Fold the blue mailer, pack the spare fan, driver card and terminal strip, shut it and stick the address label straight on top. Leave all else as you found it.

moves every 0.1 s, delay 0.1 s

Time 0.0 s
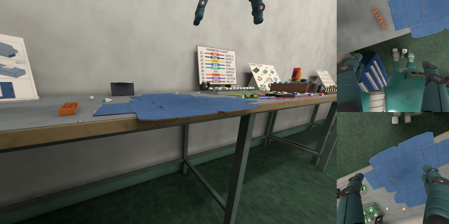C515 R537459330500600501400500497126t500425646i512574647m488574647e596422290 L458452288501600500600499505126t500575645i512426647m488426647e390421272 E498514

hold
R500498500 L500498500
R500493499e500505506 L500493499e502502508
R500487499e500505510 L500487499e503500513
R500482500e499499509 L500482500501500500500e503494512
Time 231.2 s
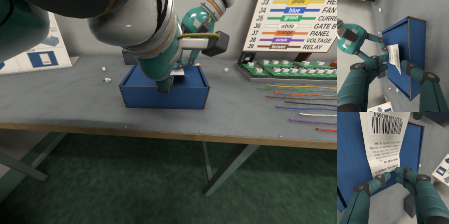C542 R503529344441581501419441501008t500487645i512512646m488512647e587468289 L501523315519557580481582446029t500527646i512481646m488481647e419508276 E500542

R497505500499499483500 L475490492488521514500t500499500
R496506500499499479500 L475490493488521515500t500494498i500503499m500503499
R497506499499500478500 L474489494488521515500t500498500i500499500m500499500
R497506499499500478500 L471489495488521515500t500498500i500498500m500498500
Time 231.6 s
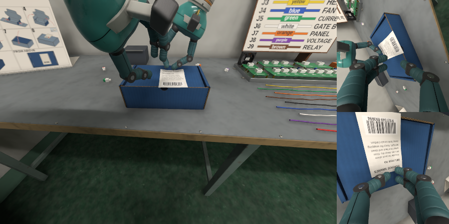C542 R502530344461592500408461501008t500487645i512512646m488512647e579462292 L491519311527574561447565445026t500524645i512481646m488481646e403493277 E500542

R498506499499500478500e457486505 L466490497487520514500t500501501i500496501m500495501
R498507499500500478500e455489503 L461491498487520514500
R498506498500500479500 L456491499488521514500t500502500i500496500m500496500
R499506490499500486500 L454492500488521514500t500502500i500497500
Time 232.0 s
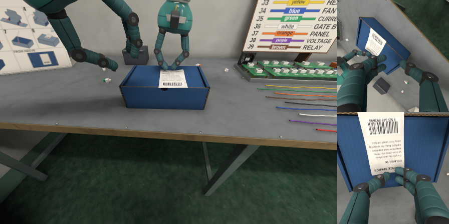C542 R500531343491600500400491501009t500486645i512512647m488512647e561456294 L475515308525589538421542455030t500524645i512478647m488477647e389476273 E500542

R501505482 L454492500487521515500t500503500i500496500m500497500
R502505478t500493503 L455491500487521515500
R502505477t500496502 L455492500488521515500t500503500i500497500m500497500
R500505475t500498502 L454493500488520515500
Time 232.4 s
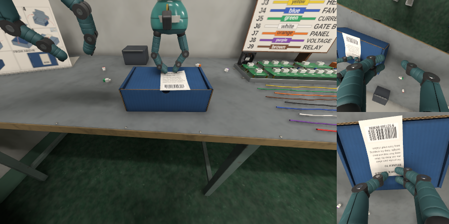C542 R500531336500600501400500502014t500481647i512512646m488512647e559452294 L452511308512599512403514481036t500527646i512474647m488474647e380463265 E500542

R500506475t500499501 L457493499489519514500t500502500i500498500
R500506475t500500501e509493499 L473495500493512509500
R501506476t500501500 L491498500
R507505483t500501500m500499499 L499500500499501501500
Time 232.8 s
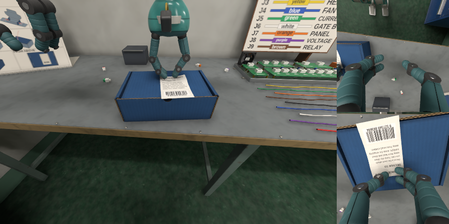C542 R500531328500600501400500502013t500483647i512512647m488513647e562450294 L440509307500600500400500498040t500529646i512472647m488472647e379460264 E500542

R512505491t500501499m500498499
R516505496t500501500
R516504499m500497499
R512504508t500498501
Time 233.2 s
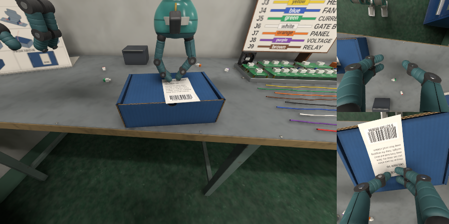C542 R504531325499600500400499501008t500488645i512512647m488514647e567448293 L440509307500600500400500499040t500529646i512472647m488472647e379460265 E500542

R507504518m500497499
R503504524m500499500
R502504525t500495501
R502504526t500496501m500501501
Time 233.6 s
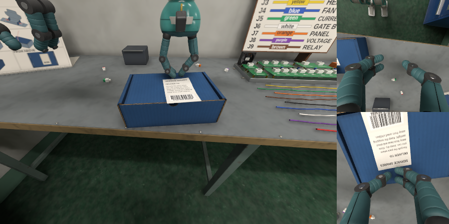C542 R506531332500600499400500502006t500488645i512512646m488511646e567450294 L440509307500600500400500499040t500529646i512472647m488472647e379460265 E500542

R502505525e486508502
R502505525t500496502m500502501
R502505524m500501500
R502505516
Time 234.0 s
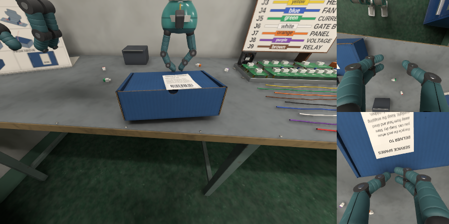C542 R507531342499600499400499502008t500486645i512511646m488512647e561453294 L440509307500600500400500499040t500529646i512472647m488472647e379460265 E500542

hold
Rt500501500i500503502
Rt500503499
Ri500501500
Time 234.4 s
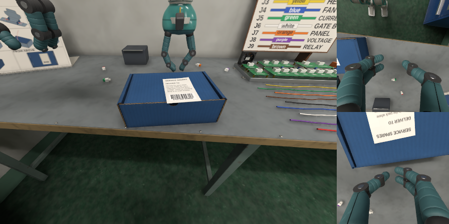C542 R507532345500600499400500502011t500484647i512512647m488512647e558456294 L440509307500600500400500499040t500529646i512472647m488472647e379460265 E500542

Ri500499500
hold
hold
L500502500
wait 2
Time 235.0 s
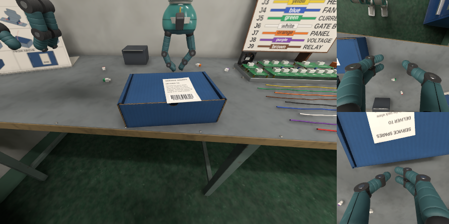C542 R507532345500600500400500502008t500487646i512512647m488512647e558456294 L440509307500600500400500499040t500529646i512472647m488472647e379460265 E500542

hold
R503488500 L519506494502488496500m500499500
R506476500 L539512487503476493500t500501500i500499500
R509474500500500505500 L547513484503471491500
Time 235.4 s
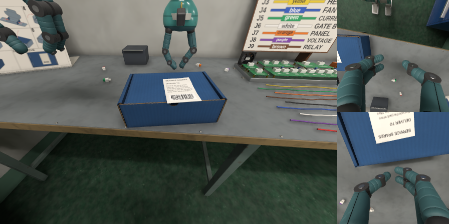C542 R508528345500600500400500502008t500487646i512512647m488512647e559454294 L445511305503600502401504487040t500529646i512472647m488472647e380461265 E500542

R512483499500499510500 L547513484503471491500m500499500
R515491499500498514500 L547514485503471491500
R516497499499497517500e542504494 L547514486503471491500t500501500i500499500m500499500
R517500498499497519500e543509491 L547515487504476491500m500499500
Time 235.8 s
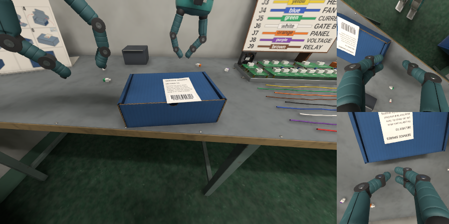C542 R513521345484599500401484499008t500487646i512512647m488512647e571451293 L466517299514599510417517447042t500530646i512471647m488471647e386468271 E500542

R516500498499498520500e542514489 L546517488506482492500t500502500i500498500m500498500
R516499498499498520500 L547517490507486492500
R517502498499497519500 L546519491507488492500t500502500i500498500m500498500
R516500498500497520500 L542518494507489493500
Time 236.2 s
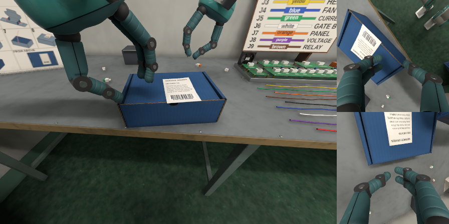C542 R519521344456590497410456496008t500487646i512512647m488512647e589456289 L487524295520595523436531430045t500531646i512470647m488470647e399478280 E500542

R515500498500498519500 L538517498506490494500t500502500i500498500m500498500
R510500499500499511500 L533516503506492495500
L527515507506495495500
L519512510506496495500
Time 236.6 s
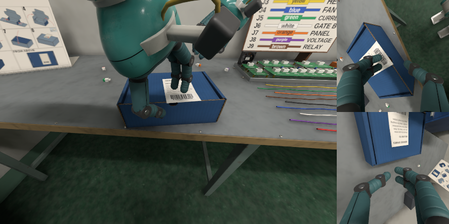C542 R524520343439579496421439493008t500487646i512512647m488512647e600464284 L502531295524591535448542426048t500533645i512468647m488468647e414488284 E500542

R499501500499500500500 L512509513505495496500t500499500i500501500m500501500e509507500
L506506516506494496500t500495499i500503499m500504499
L500503519508492496500t500497500i500503500m500503500
L496501519509491495500t500495499i500504499m500504499
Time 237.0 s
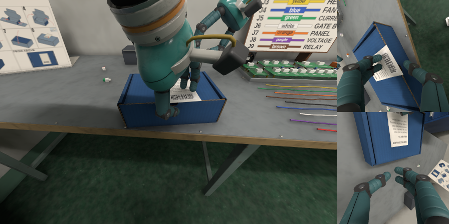C542 R524520343439579495421438494008t500487646i512512647m488512647e599464284 L507534301526586545457552426045t500531645i512469646m488470646e418492284 E500542

L495500519511489494500t500489498i500509499m500508499
L495500519512488494500t500492498i500506499m500506499
L495500518513489495500t500496499i500503500m500503500
L496501516513489496500t500497500i500502500m500502500
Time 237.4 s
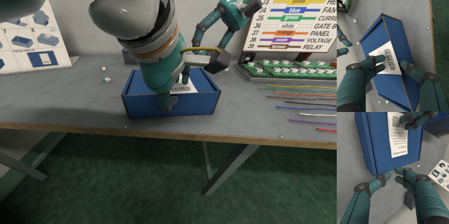C542 R524520343439579495421438494008t500487646i512512647m488512647e600465284 L505534310524575562474566430031t500524644i512476645m488476645e417497282 E500542

L497502515513489496500i500502500m500502500
L497502514513489496500e507510497
L497501514513490497500t500498500i500502500m500502500
L498500509508494498500t500498500i500502500m500502500
